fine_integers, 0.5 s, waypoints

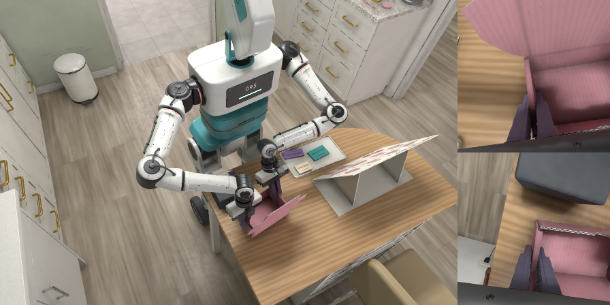R 452 -201 38, 10 1 -100, -5 100 0, 11. L 433 -22 20, 46 1 -89, 4 -100 2, 9. Base. Camera 834 -520 1183, -50 31 -81, 52 85 1
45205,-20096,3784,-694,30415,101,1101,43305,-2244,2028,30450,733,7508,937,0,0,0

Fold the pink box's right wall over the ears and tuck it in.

45311,-20116,2871,-742,30354,30,801,43324,-2025,1769,30788,660,7526,646,-38,0,4
